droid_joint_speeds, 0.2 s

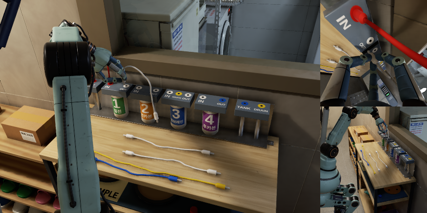R joints -38 22 71 -49 83 102, 556 185 205, 36 -53 -77, 43 -63 64, 10, tips 0 -13 143, 12 6 145, -11 6 146. Torso joints 53. Base. Camera -277 -303 718, 76 31 -57, 34 -94 -5

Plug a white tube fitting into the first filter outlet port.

[0.09, -0.11, 0.21, -0.03, -0.52, -0.43, 0.91, 0.000, 0.000, 0.000, 0.000, 0.000, 0.000, 0.000, 0.000, 0.000, 0.000, 0.000, 0.000, 0.00]
